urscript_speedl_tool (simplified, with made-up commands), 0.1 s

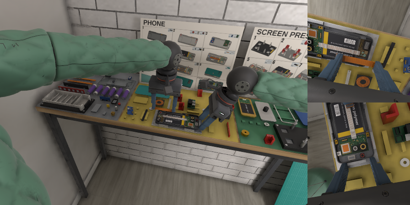R 197 469 489, -38 92 8, 22 0 98, 46. L 50 436 531, 0 100 0, -98 0 21, 66. Camera 488, 2 62 79, 100 -3 0

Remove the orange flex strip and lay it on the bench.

right: speedl(in_tool([0.001, 0.000, 0.000, 0.00, 0.00, 0.00]), a=5)
right: rq_move(149)
left: speedl(in_tool([-0.116, 0.198, 0.002, 0.00, 0.00, 0.00]), a=5)
left: rq_move(130)
